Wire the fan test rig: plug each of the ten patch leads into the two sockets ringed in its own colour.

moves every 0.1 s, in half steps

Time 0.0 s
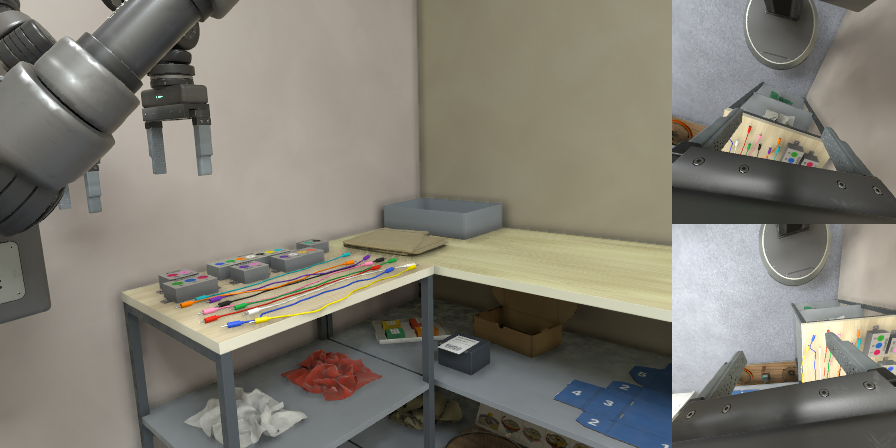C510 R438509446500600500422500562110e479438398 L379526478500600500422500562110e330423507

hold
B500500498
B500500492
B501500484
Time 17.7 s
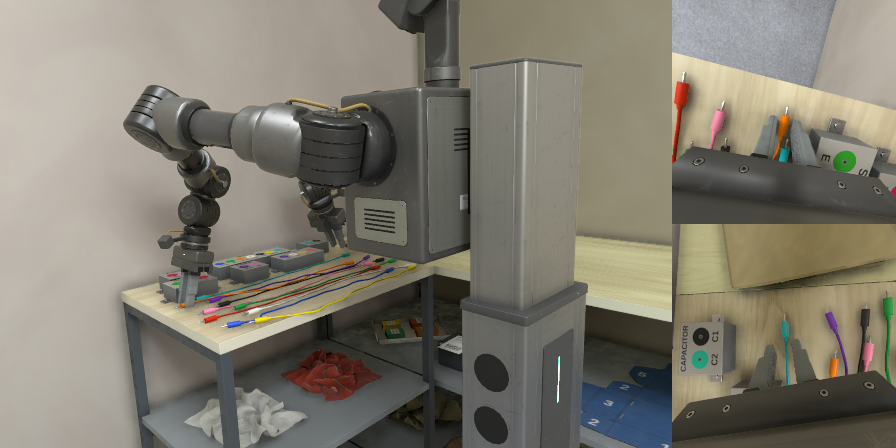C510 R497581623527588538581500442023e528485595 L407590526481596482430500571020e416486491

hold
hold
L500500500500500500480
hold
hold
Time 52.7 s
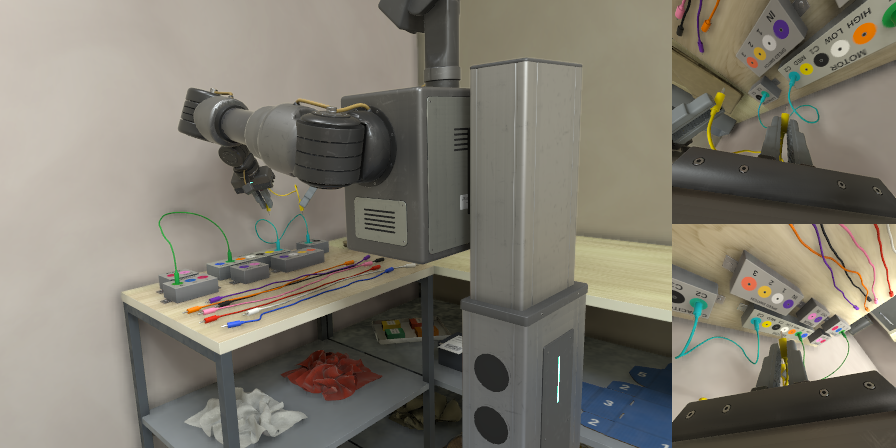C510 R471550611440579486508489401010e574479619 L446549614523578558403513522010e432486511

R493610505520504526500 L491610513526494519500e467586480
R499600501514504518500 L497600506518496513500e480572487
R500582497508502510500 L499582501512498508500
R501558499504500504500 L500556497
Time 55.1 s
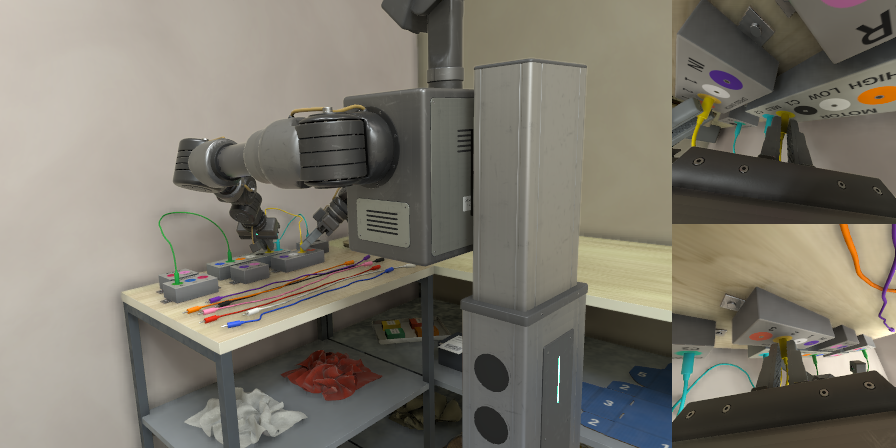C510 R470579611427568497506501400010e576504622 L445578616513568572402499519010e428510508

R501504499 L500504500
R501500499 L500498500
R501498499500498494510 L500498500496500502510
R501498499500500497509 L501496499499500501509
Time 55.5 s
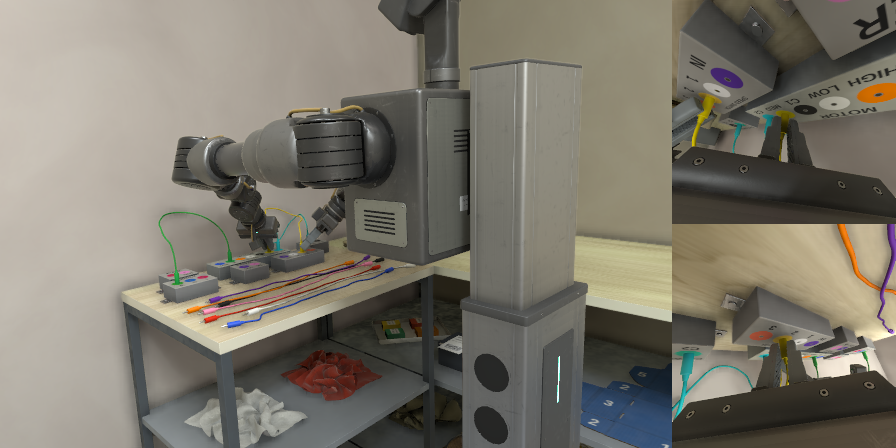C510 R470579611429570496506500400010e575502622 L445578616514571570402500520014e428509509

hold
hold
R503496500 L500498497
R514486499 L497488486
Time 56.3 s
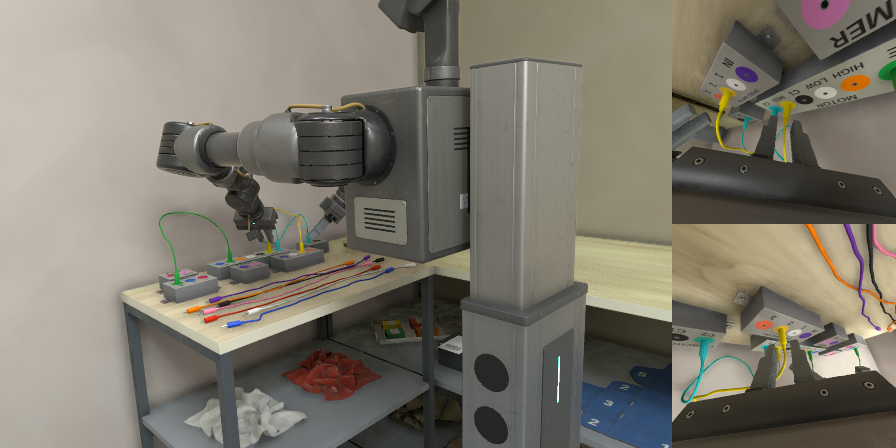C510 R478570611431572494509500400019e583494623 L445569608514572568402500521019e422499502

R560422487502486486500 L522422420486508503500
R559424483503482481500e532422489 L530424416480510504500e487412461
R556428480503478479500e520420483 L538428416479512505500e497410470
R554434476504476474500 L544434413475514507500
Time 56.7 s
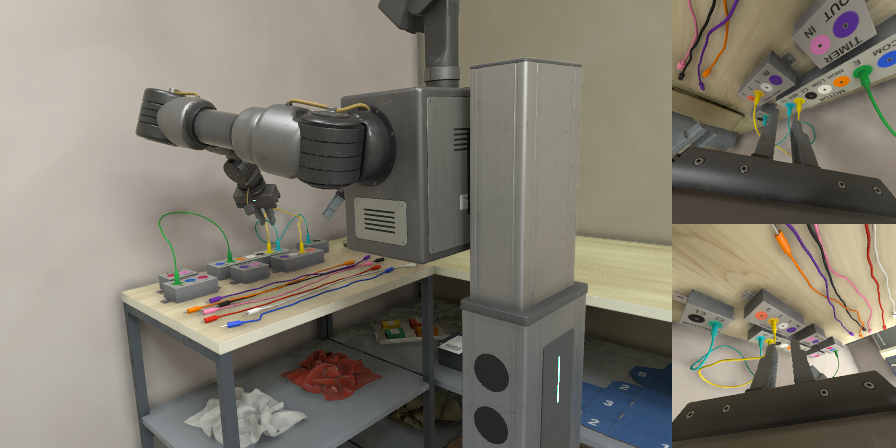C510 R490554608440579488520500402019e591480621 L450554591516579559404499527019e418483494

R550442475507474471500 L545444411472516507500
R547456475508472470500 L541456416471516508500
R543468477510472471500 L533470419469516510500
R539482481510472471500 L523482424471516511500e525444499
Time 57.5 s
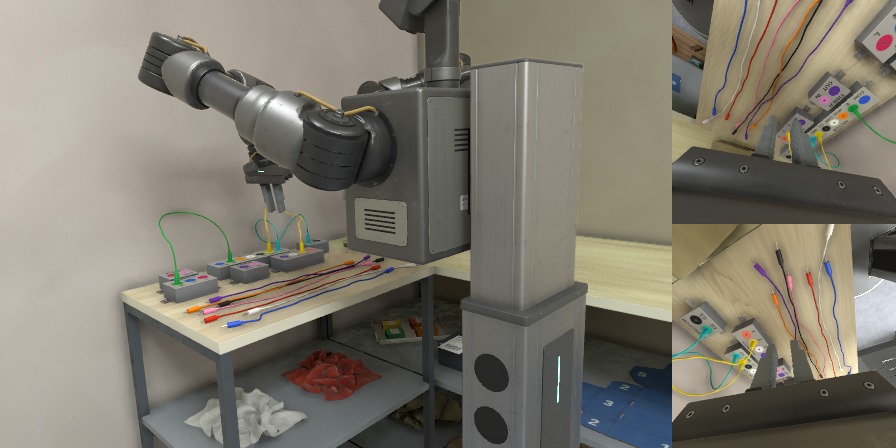C510 R506543601479597487555500416019e582459612 L459543560511597522412500547019e425461490

R523508507517474475500 L467508441472516515500
R522512512520474475500 L455512443472514515500
R519516515522474476500 L446516446472514515500
R518520519523474478500 L441520449474514517500e516486512
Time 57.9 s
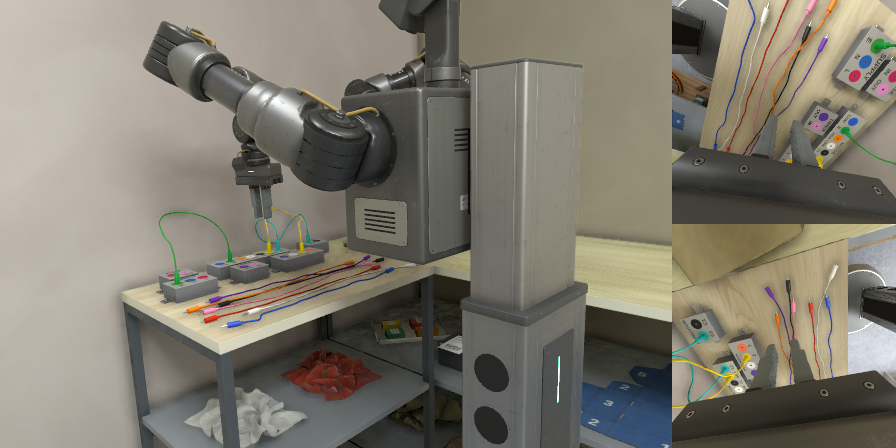C510 R511546603497600497569500428019e571453607 L451546549502600503417500555019e428458491

R515526522523476478500e447506487 L437526453475514518500e519490517
R514536521524476479500e443518491 L434536459474514520500
R511548521526476480500 L435548465473514521500
R508564521529478480500 L438564476473512524500
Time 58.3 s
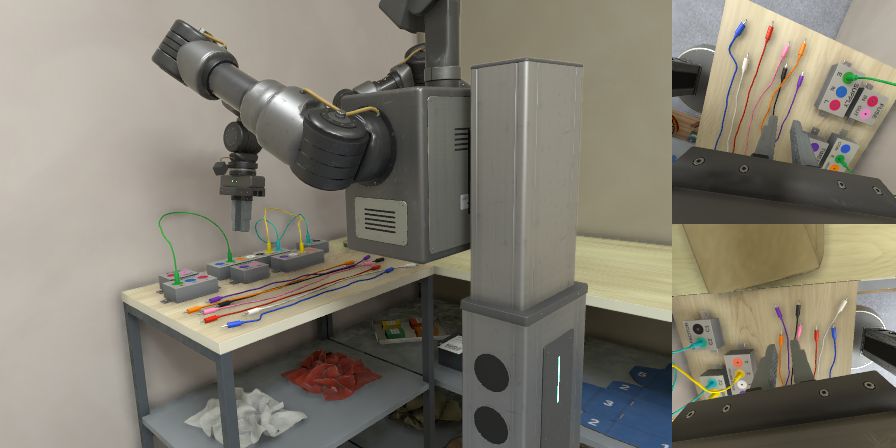C510 R514552607511598515580500440019e560455604 L438552540489598486423500563019e431458496

R505580515529482480500 L447580484473510524500
R502594510527486482500 L460594493474508522500
R502602507526490483500e407572478 L470602500478506521500
R500594506521494489500e423568478 L483596504484504518500
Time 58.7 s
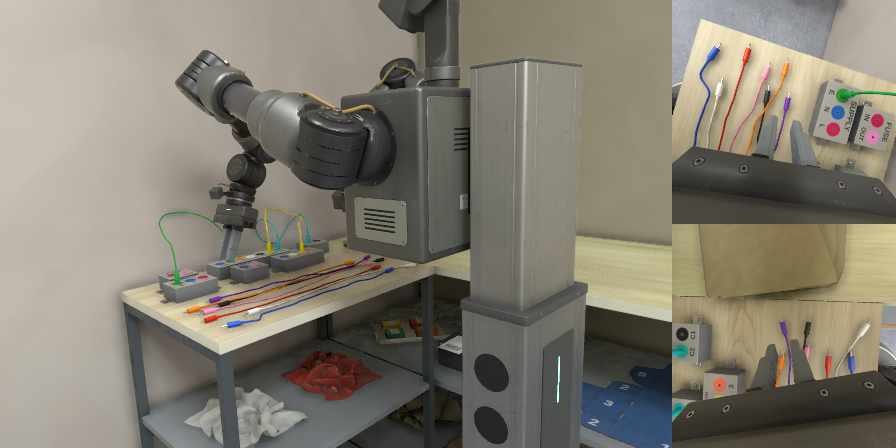C510 R514570610521592534586500449019e543466600 L429570538473592470426501568019e437471510

R499576501515496492500e443560483 L492578503489502512500
R500542497 L499544501
R503516497
hold
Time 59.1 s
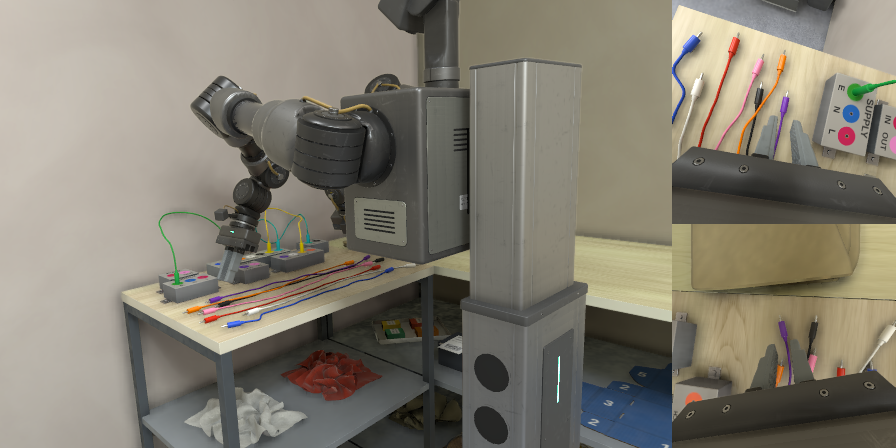C510 R514581610523588541587500451019e535474598 L428581539468588466427500568019e441480516

hold
hold
R505504513510500495500 L490506491493500507500
R512508522521500489500 L479512478488500513500
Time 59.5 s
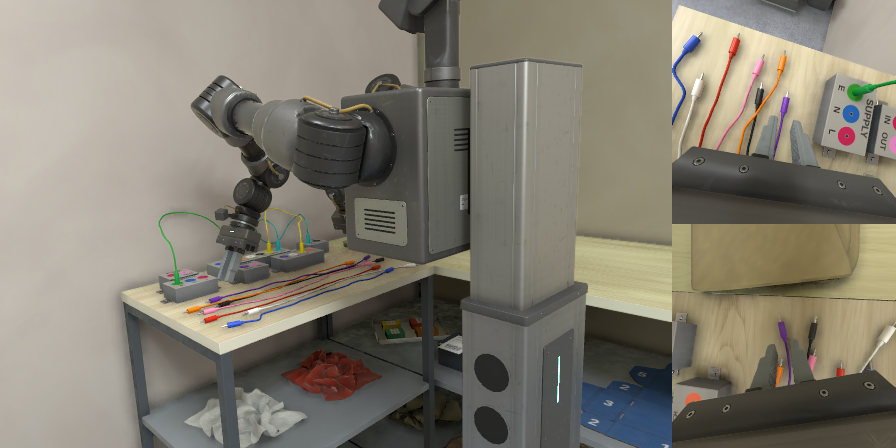C510 R515581611524587542587500451019e534475598 L427581538467588465427500568019e441481517

R517518529529500483500 L477522471482500516500
R517526529530498482500 L478528474482500516500
R511532521528498485500 L486532482486500512500
R508532512521500489500 L492528490492500509500
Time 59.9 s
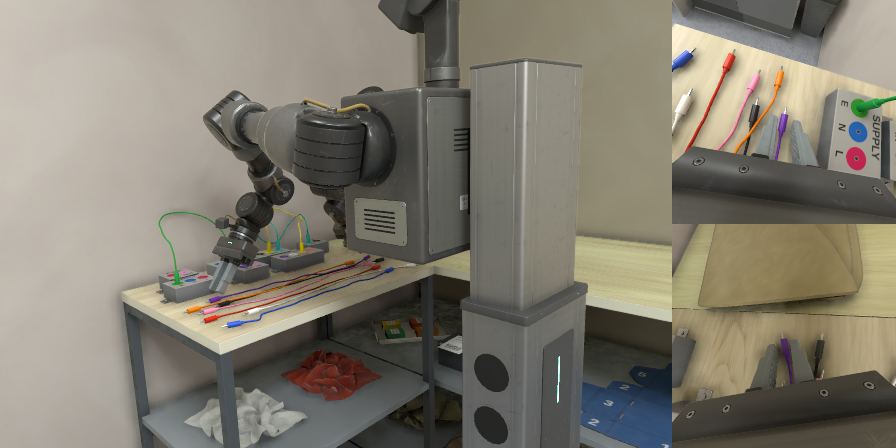C510 R518586616533574558587500451019e524484591 L423586533458579455427500568019e446488522

R504526504 L498524496496500504500
R503518500 L500518500
L500510500
R500504500 L500504500
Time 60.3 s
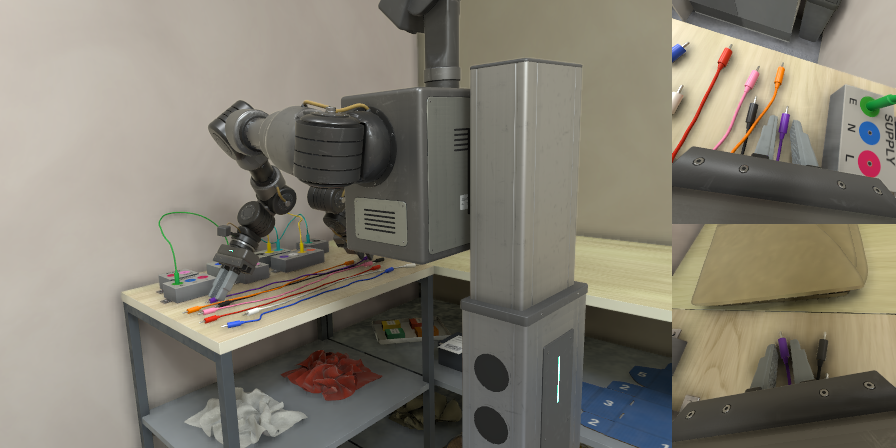C510 R518590617535571562587500451019e521490589 L423590533457578454427500568019e447492523

hold
R500502500500500500481 L500502500500500500481
hold
hold
hold
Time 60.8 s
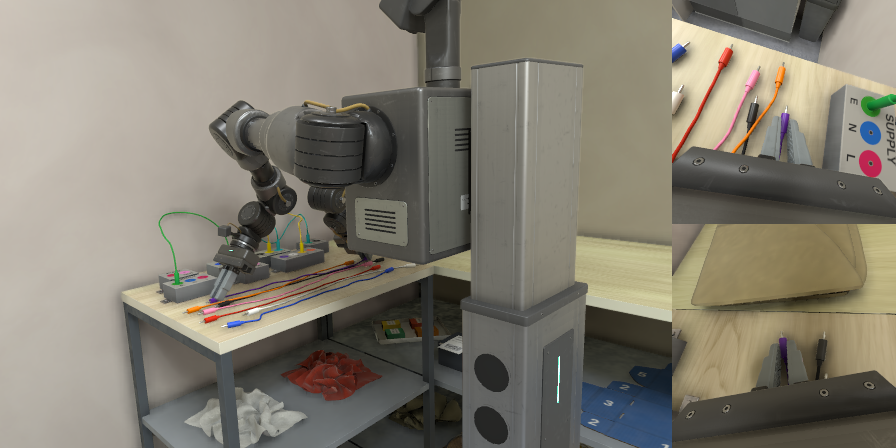C510 R518590616535571562587500451011e521490589 L423590533457578454427500568010e447493523

hold
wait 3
R497486497494498503500 L503486503505500494500e488474489
R494470492489500506500 L507468504512500490500e478446477
R491444486482502511500 L514444505518498484500e460424458
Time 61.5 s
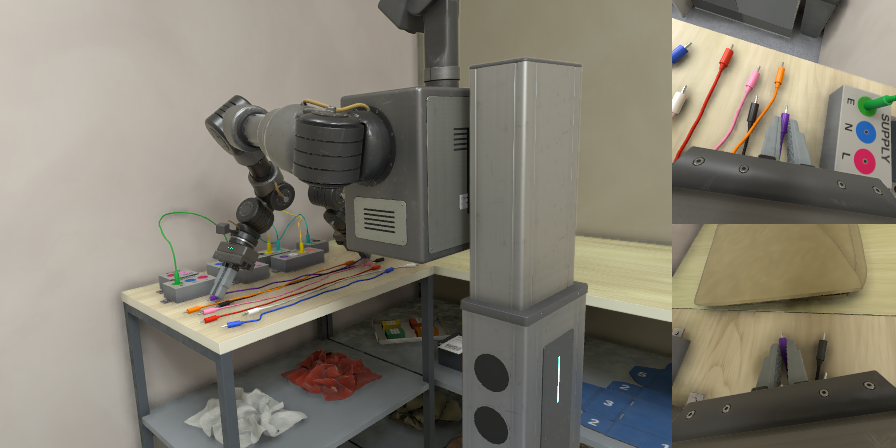C510 R518587616533573559587500451010e523486591 L423587533459580457427500568010e445488521

R489432479475504513500 L523430505522498479500e449416440
R485420475470506516500 L524418506526496475500
R482420473467510516500e572414528 L526418510527494470500
R479422473465512517500e569424522 L525422512527490470500
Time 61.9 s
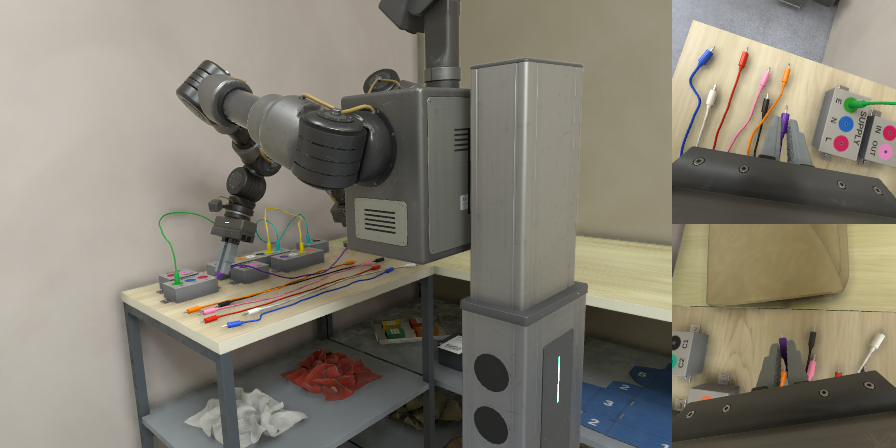C510 R515575612528584546586499449010e535469596 L428574534471590468426500567010e435471508

R476426473467514516500 L525426512524490471500
R475432471467516516500 L526432510523488472500
R473436470467518516500 L526436513523488472500
R470442470467520516500 L523442513523486475500
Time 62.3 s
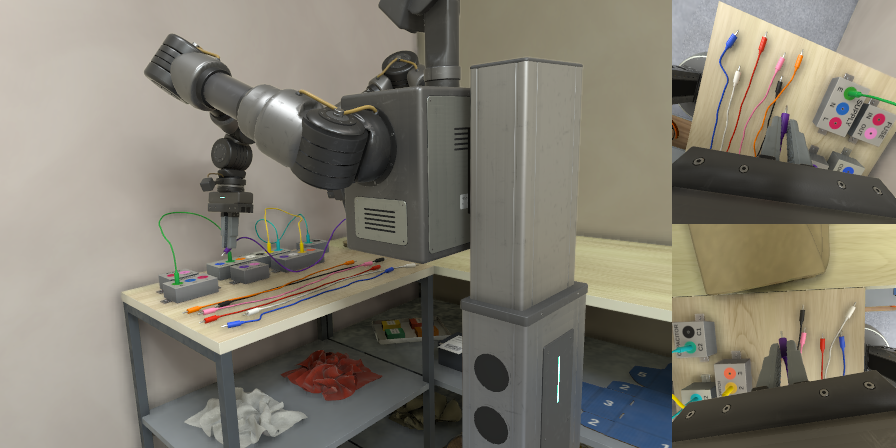C510 R510558606520596520580495440010e547459600 L433558537494599485421505561010e426463493

R470446470470522516500 L523444513520486475500
R467450470470522516500 L523448513519484476500
R467452470471524514500 L523452516519484476500
R466456469471524514500 L524458519517482478500e478498453
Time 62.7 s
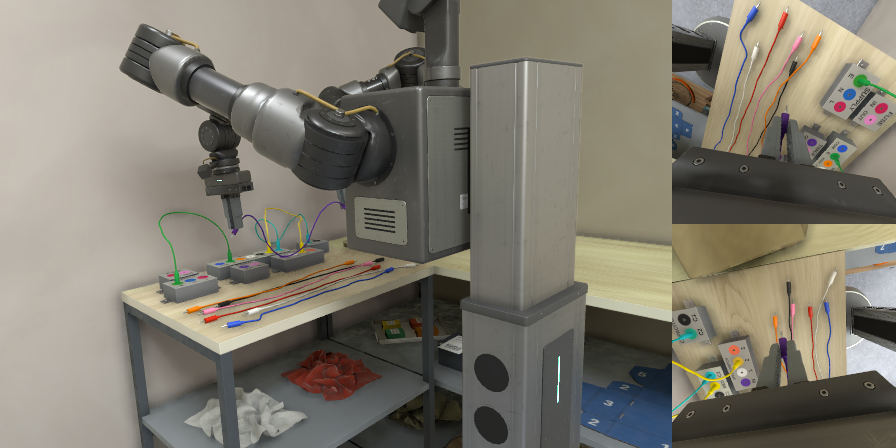C510 R503548600511599496570490430010e555457603 L438548540511599499416510553010e420461481

R464458468472526513500 L524460519516482477500
R462462468472526513500 L522462520513482477500
R459466468472526513500 L522464523513484477500
R453470468472526513500 L521468527512484478500
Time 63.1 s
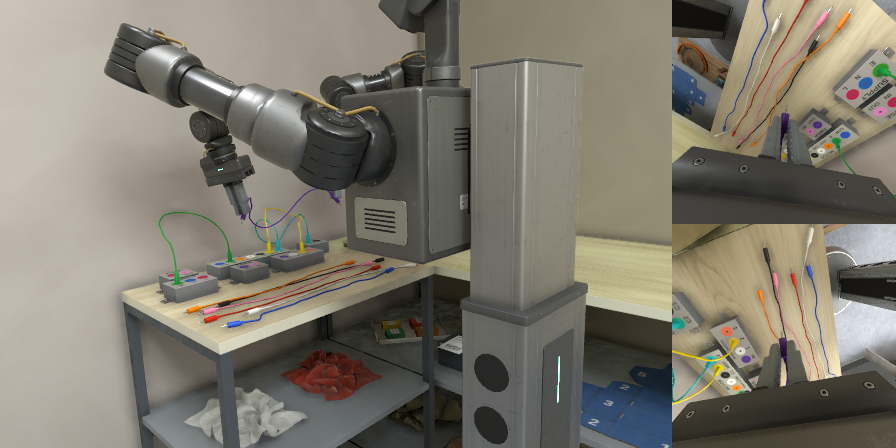C510 R496540593500597477558481421010e558459606 L443540544526596511412519544010e416462474

R449472470474528511500 L518472530510482480500
R443474473474530511500e502524513 L516476536510480480500
R441478479476532511500 L509480541509480481500
R436484490482534511500 L498484550510478483500
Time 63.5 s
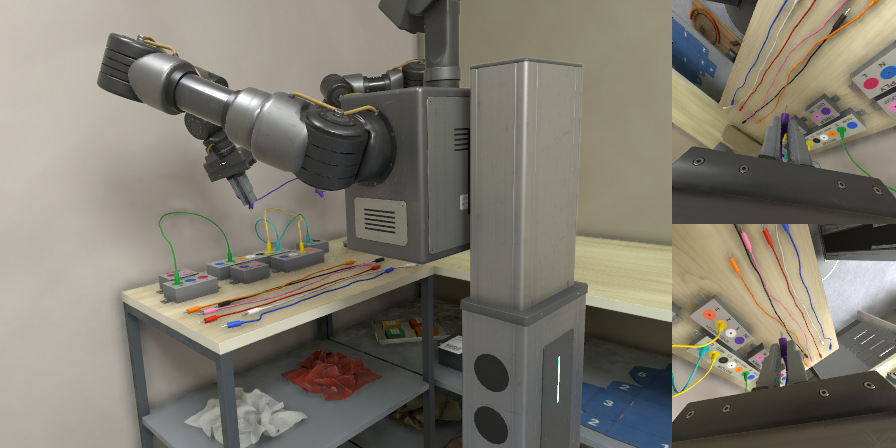C510 R485535588487591461543470415010e559464608 L446535551537590522410528534010e414466472

R431488502486536512500 L489488557512476487500
R429494516492536515500 L476494562518474492500
R431502529499534518500 L468502562521474498500e490524496
R437514537507534522500 L462512560526474504500
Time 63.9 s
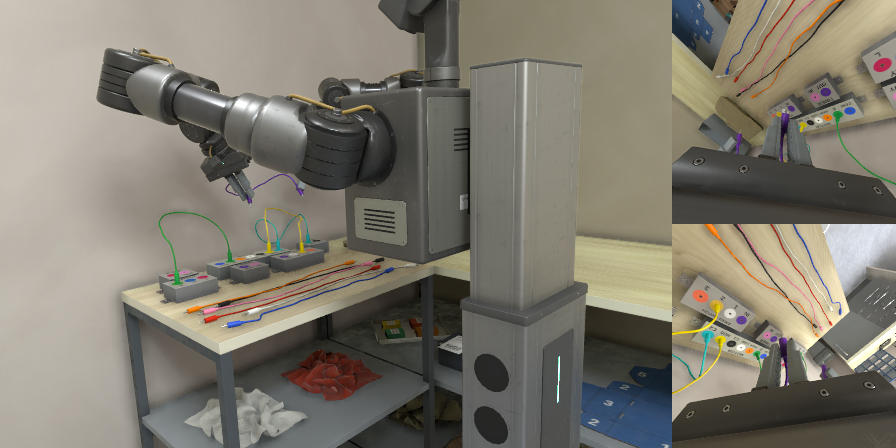C510 R471534590469587461524468408010e557470610 L442534563537585538408531522010e412471473

R442526540511532524500 L463524556529476510500
R454544536517526526500 L467542545532480515500
R462560530520520529500e521552524 L471560538533484517500
R473578521523516531500e527564527 L477578528534488520500
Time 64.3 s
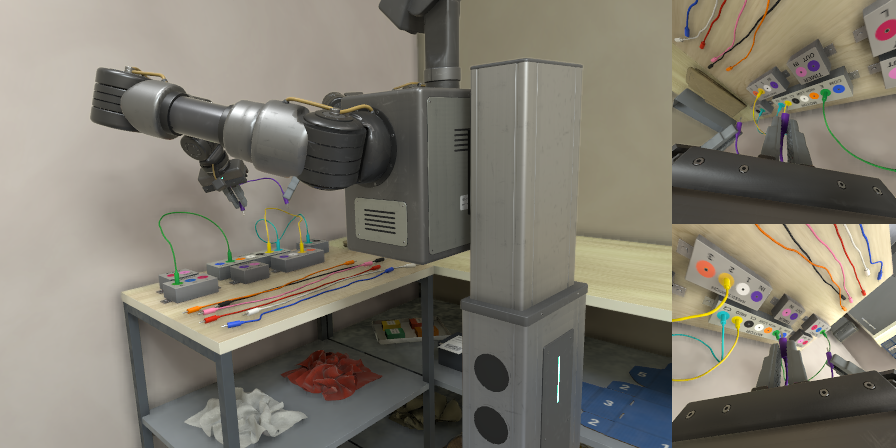C510 R462540597451583475512478403010e560479614 L436540572525579556403521514010e408480471

R479592514523512531500e524572524 L487592520532492521500
R488606508521508527500 L495606512531494520500
R493608505520504523500 L499608507526496519500
R497600500515502516500 L499600501518498513500e493582493
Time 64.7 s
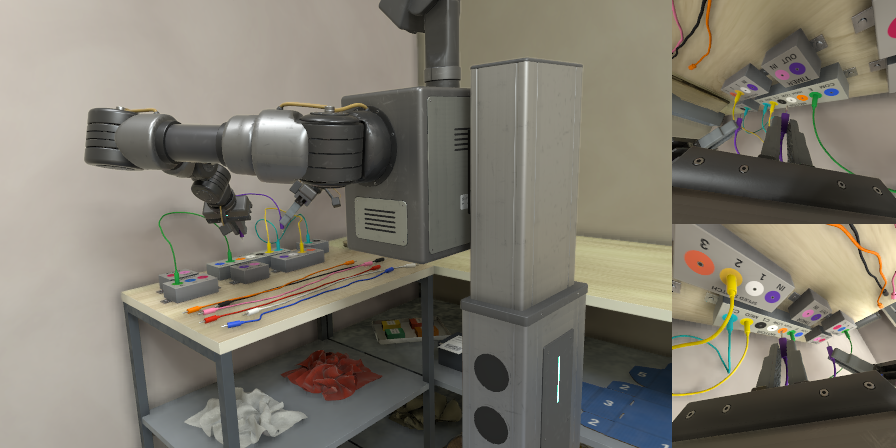C510 R458561600433574492507496400010e563495618 L433561576511566574401504511010e405497468

R501582499509502511500e504546504 L499580499509500508500e499560499
R503556500e501540501 L501556499504500504500e501540501
R504536498 L501536499e500524500
R501522499 L501522499
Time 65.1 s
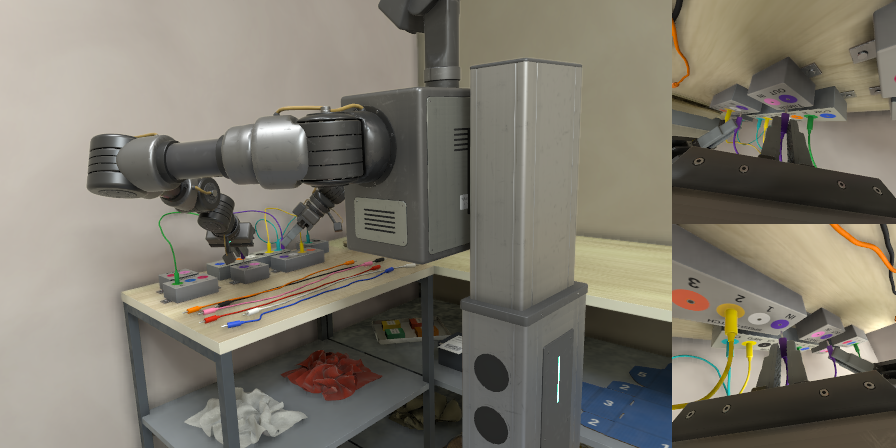C510 R458574600429570496506500400010e564505619 L433573576508563577401500511010e405507468

R500514500 L500514500
R500510500 L501512499
R500508500 L500508500
R501510499 L500508500
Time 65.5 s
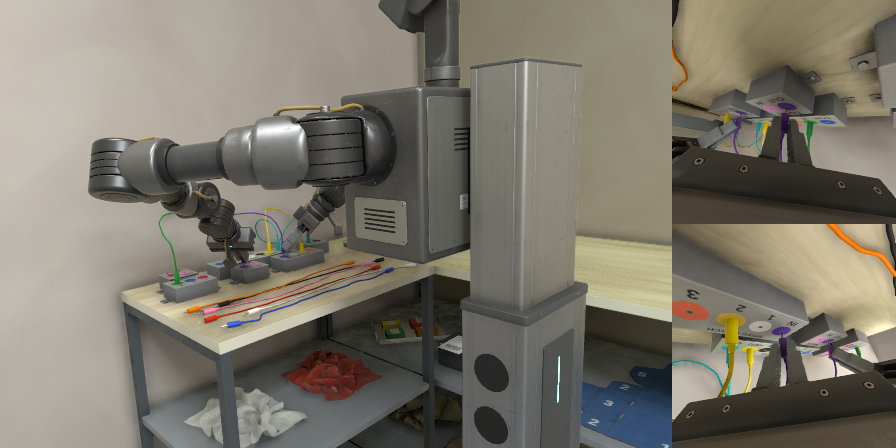C510 R458576600429570496506500400010e564506619 L433576576508563577401500511010e405508468

R500512500 L500510500
hold
R500508500
hold
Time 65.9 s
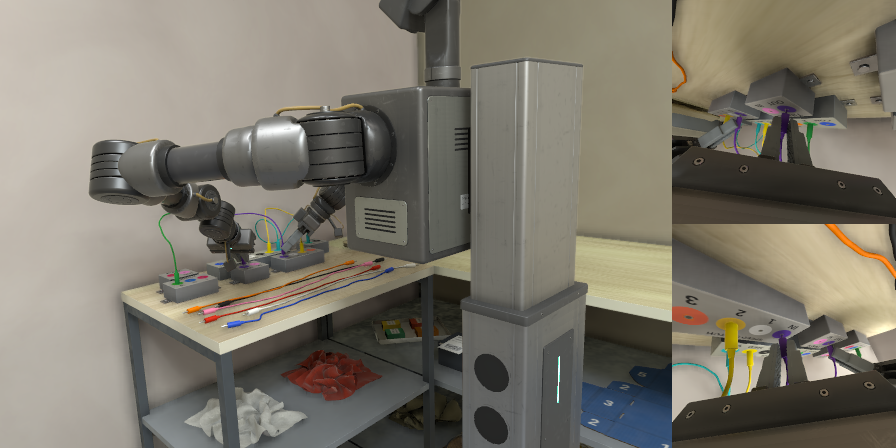C510 R458577600429570496506500400010e564507619 L433577576508563577401500511010e405509468

hold
hold
hold
R500512500 L500512500
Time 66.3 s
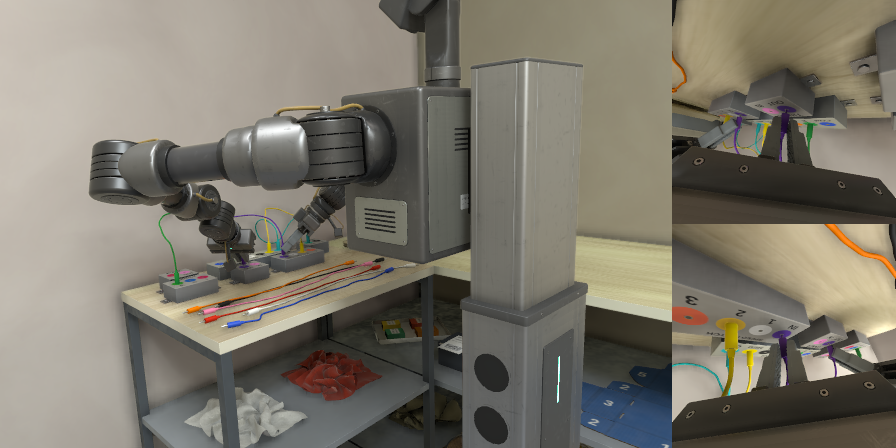C510 R458577600429570496506500400010e564507619 L433577576508563577401500511010e405509468

R500520500 L500520500
R500526500 L500526500
R500532500 L499530501
R500538500 L499534501
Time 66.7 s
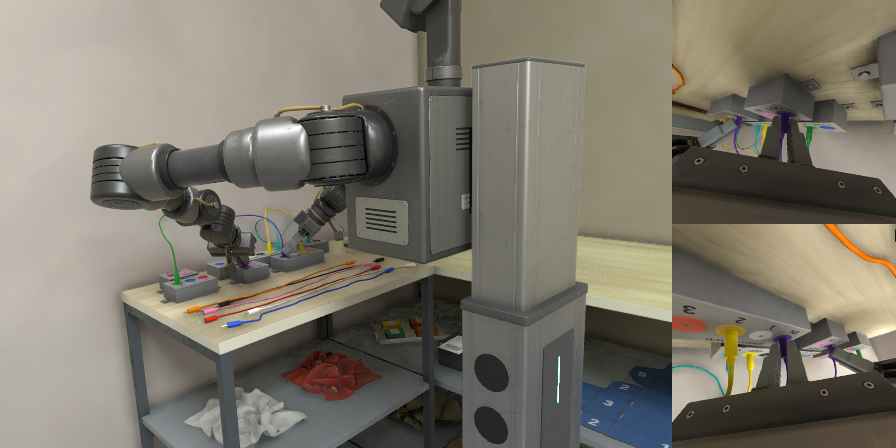C510 R458579600428569496506501400010e564509619 L433578576508561579401499511010e405511468

R500536500 L500536500
R500538500
L499538501
R500538500498498490500
hold
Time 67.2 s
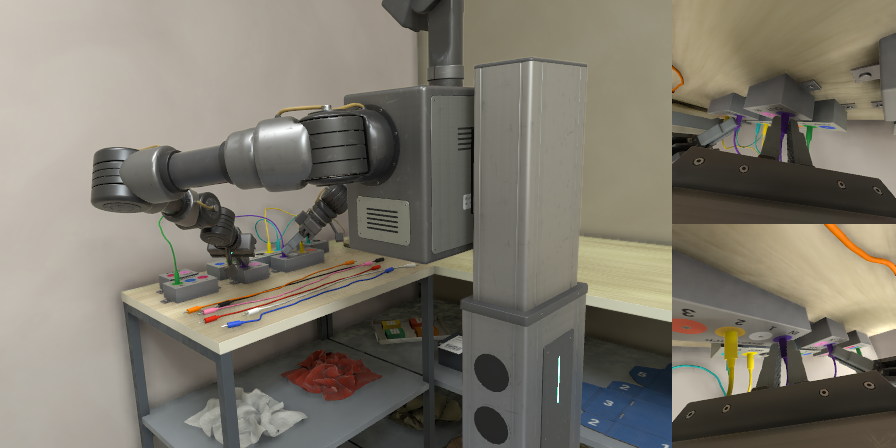C510 R458579600426568497505501400010e565511619 L433578576508560580401499510010e405513467

hold
R500520500 L500520500
R501504499 L500504500
R501500499 L500500500
R501498499500500494510 L501498499496500499510
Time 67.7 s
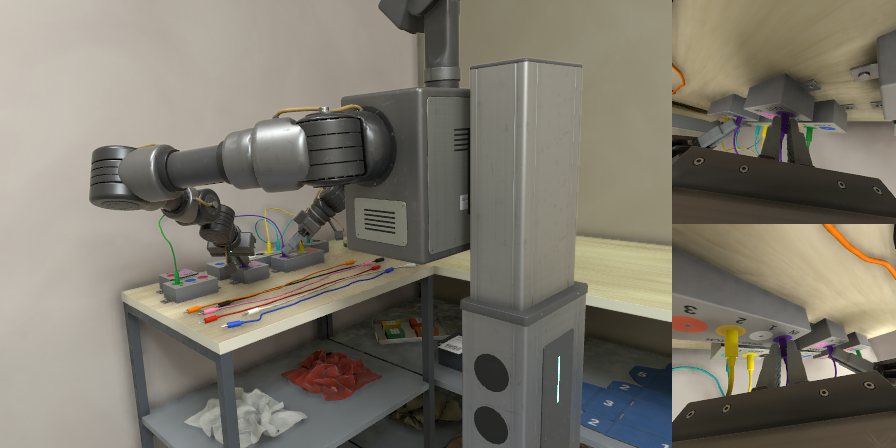C510 R458579600429570495506500400010e564509619 L433578576509563578401500511010e405511468

R501498499501500499509 L501498499499500501509
hold
L500498500500500500500
R503498500 L500498497
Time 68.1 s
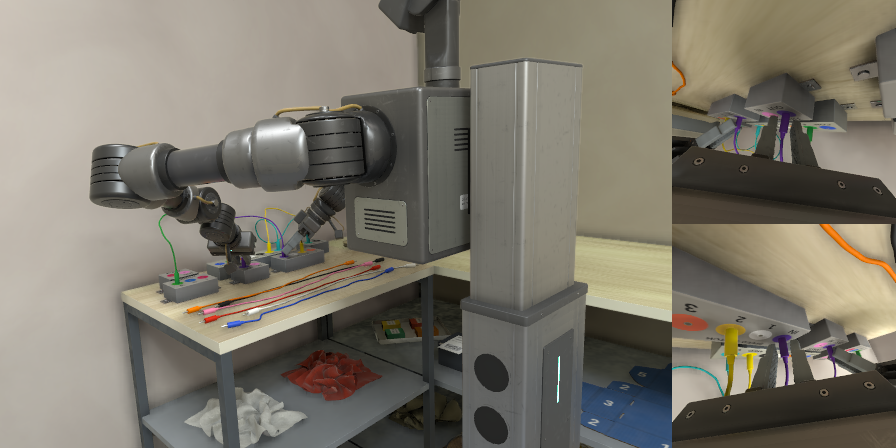C510 R458578599429571496506500400019e564509619 L433578576508563577401500511019e405511468

R513486501 L498488485e495482487
R527470500499498499500 L499474469499502501500e490472472
R544448499500498497500 L499452453496504502500e487458458
R558434496501496493500 L501438439493506502500
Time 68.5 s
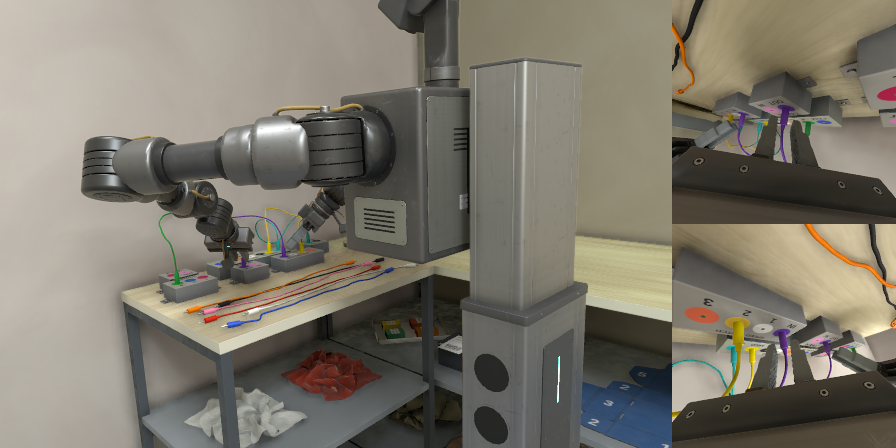C510 R463573600430571495507500400019e569504620 L433573571509564576401499512019e403506463

R563422490501494490500e541426508 L505422432489508501500
R566416484501492484500e538412502 L509416430483512501500
R566416478503488479500e522406493 L515414433478518504500
R563420476503486473503e514408488 L520418437473520506504
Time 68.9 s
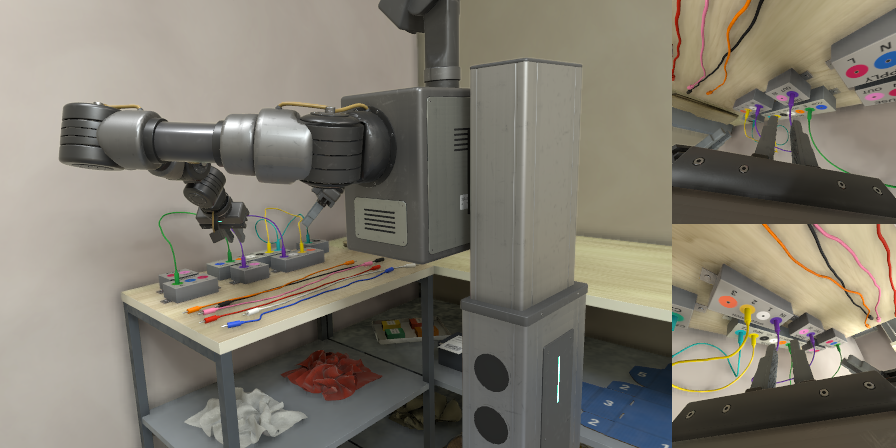C510 R475557597437577493512501401019e576488621 L434557557514571569402500520019e402491453

R557434473504486471500e502414483 L521430441469522507500
R551446473506486470500 L520444445468522509500
R547464475506484470500 L516462450468524511500
R541474478507484469500 L513474453468524511500
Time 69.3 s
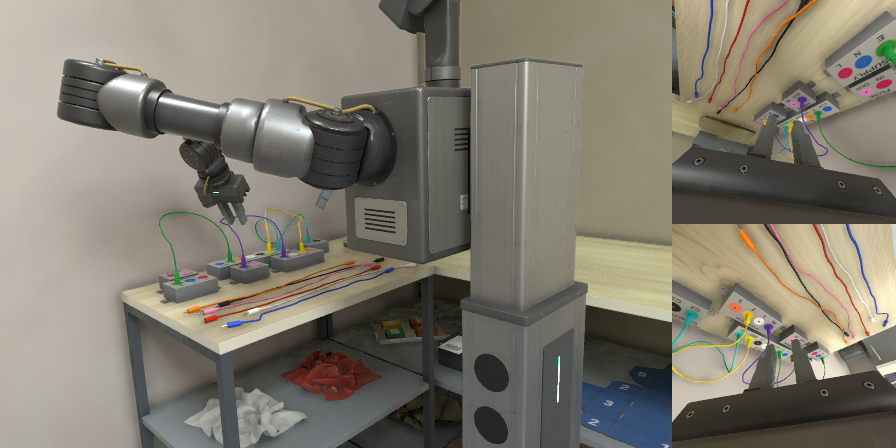C510 R486545592454588490522501402022e576473617 L438546546518584551406499534023e405476453

R537486483507484469500 L508484456468522511500
R532492486508484470500 L504492457469522513500e524448530
R529498492508486470500 L497498459470522516500
R525502496510486471500 L490502461471522517500
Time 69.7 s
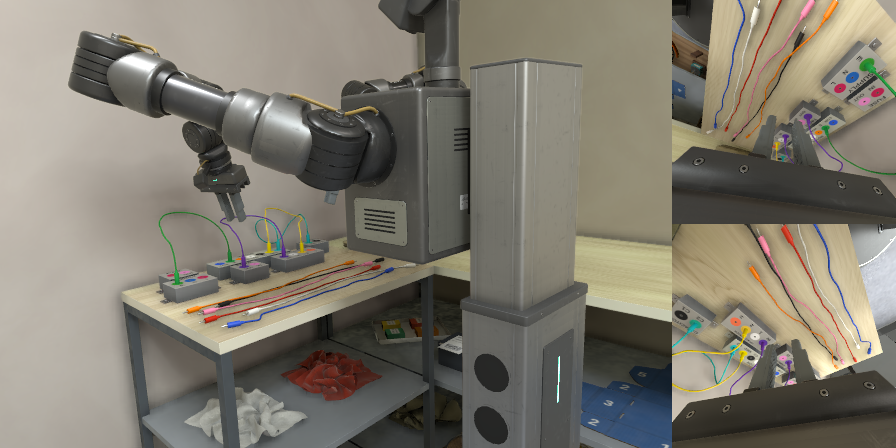C510 R492543589471595491531500405022e569465613 L439544538517593532412500547023e410466458

R523506502510486471500 L483506463471522517500
R520510508510484471500 L476510464473522518500
R518512513513486471500 L469514466473522518500
R514516518514486472500e443480464 L466516469474522520500
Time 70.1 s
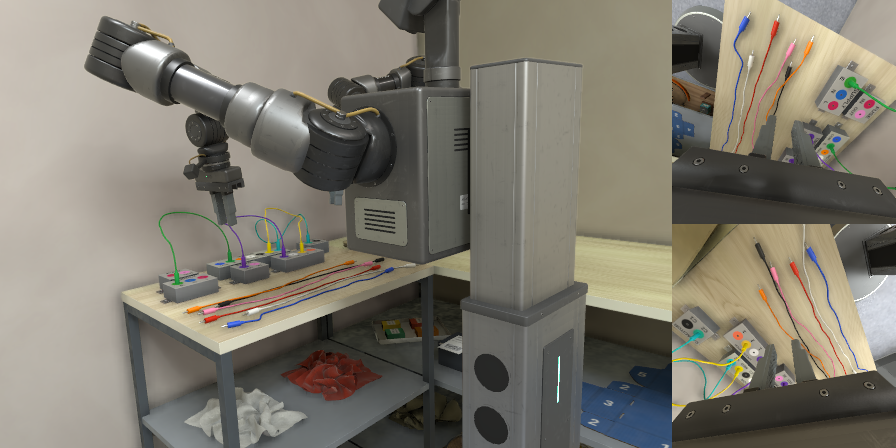C510 R497545590491600496541500409022e560461607 L435545531508599512420499560023e414460465

R512524519514486472500e439478458 L463522469474520522500
R510530522514486472500e435480452 L462528471476520524500
R508538524516488471500e428496454 L462538473474518525500
R503546524517488472500e424516458 L465548479476518524500
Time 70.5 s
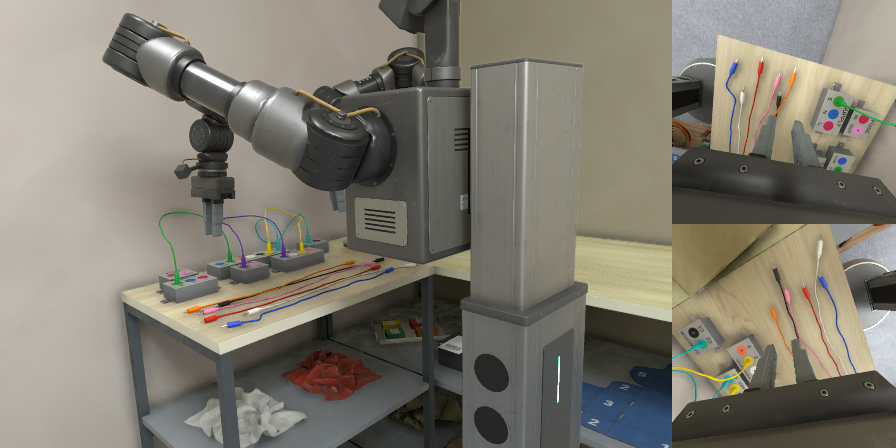C510 R499551595513599507550500413022e547458598 L427551524492599492430500572023e418458475

R500564521517490472500e417538460 L470562486476516527500
R497580521519490474500e413556459 L473578489477514528500
R495594517519492474500e412574457 L481592494479512527500
R496600513516494477500e417582457 L487600496480508525500
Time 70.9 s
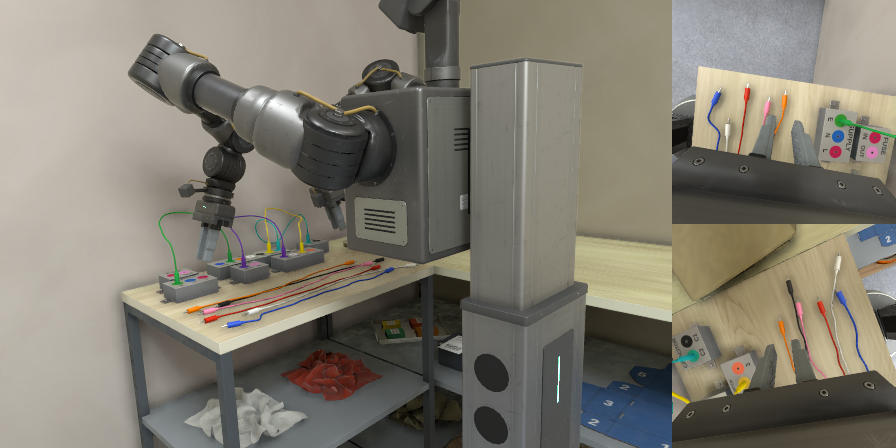C510 R499566599530593520556500417022e530468590 L421565522473594478438500578023e422466490

R496592507513496482500e435580465 L494592500485504519500
R497574503509498490500 L497574500492502515500
R500542500505500494500 L500540500496502507500
L501514499
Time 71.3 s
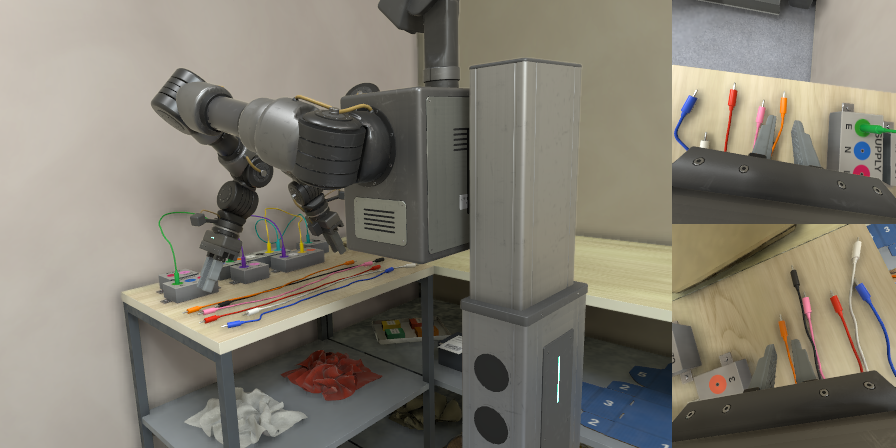C510 R498580600538589526557500418022e520481585 L420580522463589472440500580023e426478502

hold
hold
hold
R513506509505500494500 L490504493493500510500e517504520
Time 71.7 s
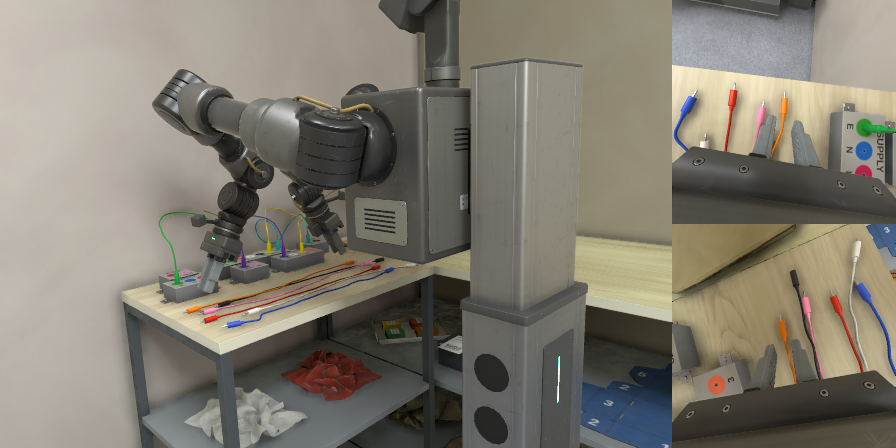C510 R498581600539588527557500418022e520481585 L420581522463588472440500580023e426478502

R525512517511500485500 L482508484485500519500e537506542
R532522521512500481500 L476518478480500528500e552522561
R529528518512500481500 L475524480480500528500e551538560
R520532513511500485500 L481530485483502525500e541552550
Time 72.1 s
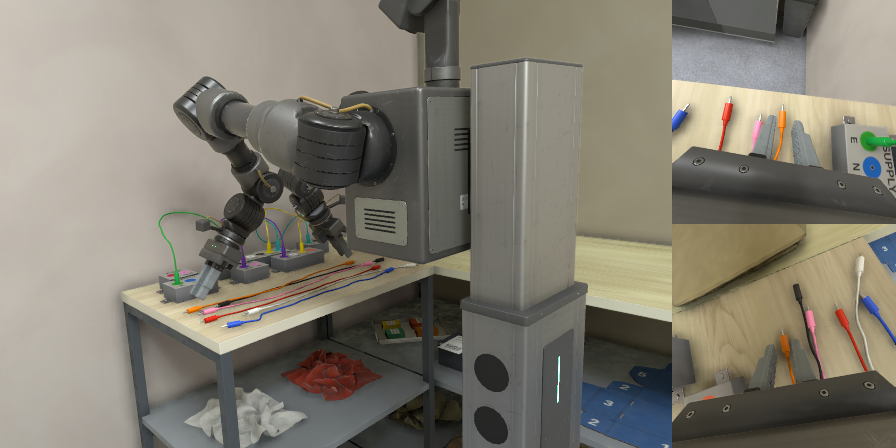C510 R504584603548581533557500418022e516487581 L416584518449577462440500580023e435482512

R510530507509500490500 L490532491487502518500e534548539
R503522503 L495526493e520536523
R501518499 L500520497497500503500
R500510500 L500510500
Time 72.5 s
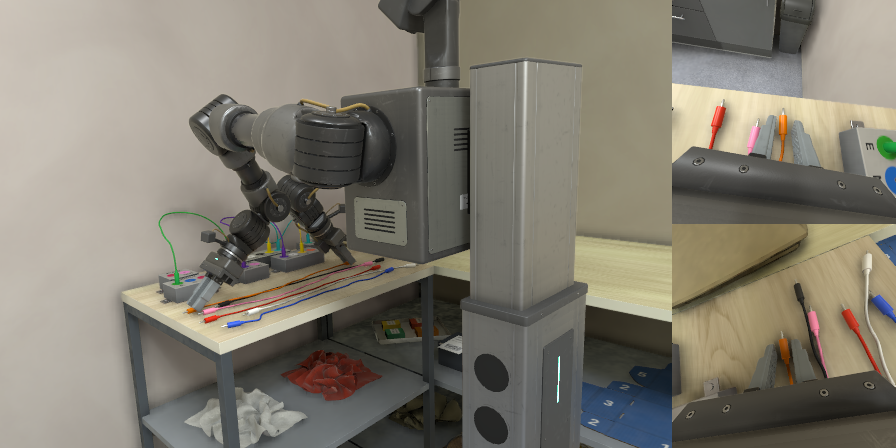C510 R505589604552578536557500418022e513493579 L414589517443571458441500580023e439489517

hold
hold
R500502500500500500478 L500500500500500500477
hold
hold
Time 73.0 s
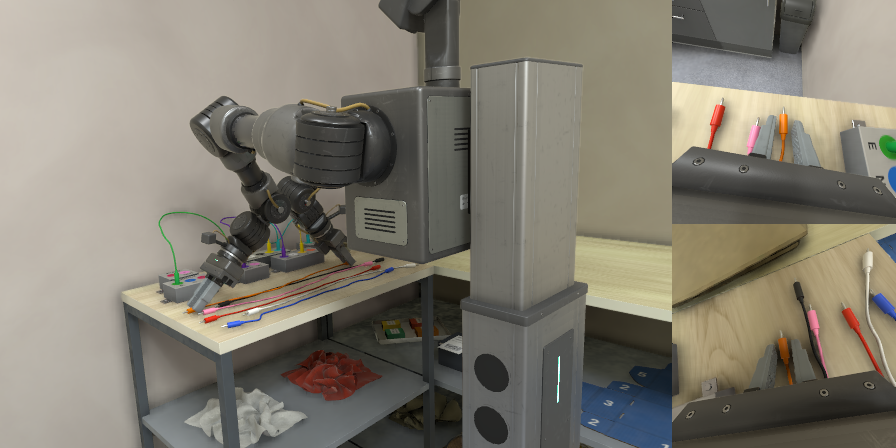C510 R505590604552577536557500418016e513494578 L414590517443571458440500580018e439490517

hold
hold
hold
hold
hold
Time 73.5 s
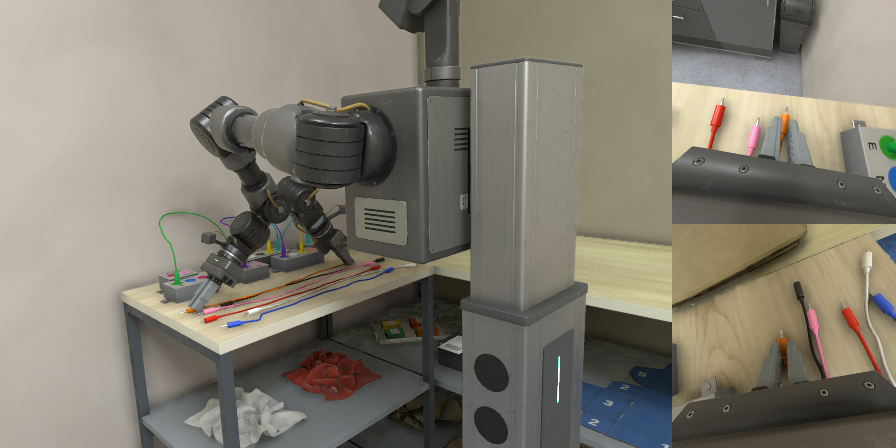C510 R505590604552578536557500418010e513494578 L414590517443571458441500580010e439490517

R499488499495500506500 L503488503503500497500
R496472496491500513500 L507474504505500494500
R494452492487500520500 L513452509508498488500
R494438486481502526500 L517440510512496484500
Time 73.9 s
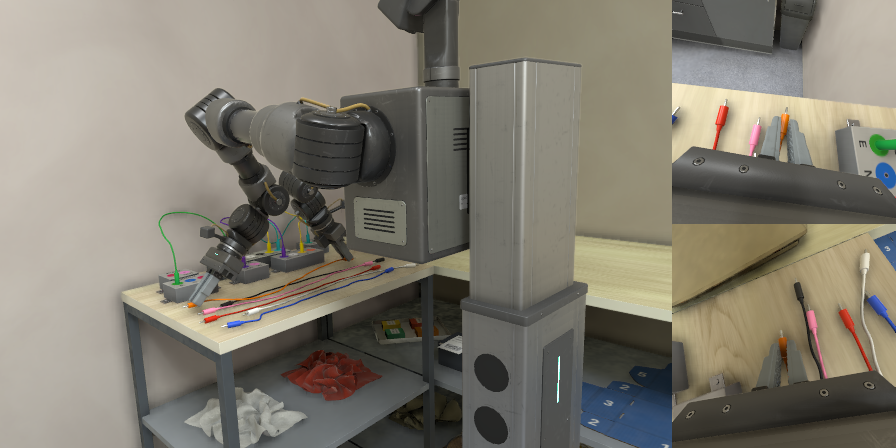C510 R504585603546583532557500418010e518487584 L415585518446574460440500580010e437485515

R492426485476504529500 L522428515513494480500
R494422486475504531500 L525428517515492478500
R492424488475506531500e589428554 L528428523514488475500
R492426490475508531500e593438549 L531430525516486474500
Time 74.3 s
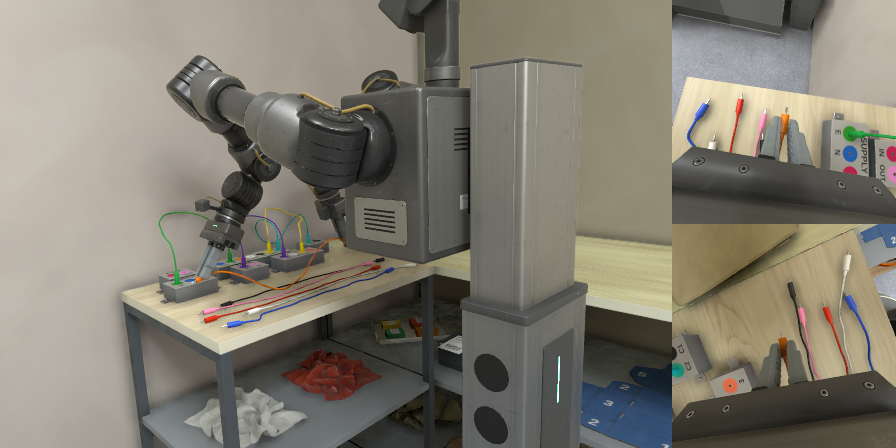C510 R502570601527595517555499416010e534471596 L420571521460585465436501577010e432470505

R494428489475508531500e594452548 L533428530517482472500
R494430489473510530500e596464546 L536430532517478472500
R495434493474512528500e590476541 L537434536517476472500
R496438496474512525500e585482534 L539440538517474475500
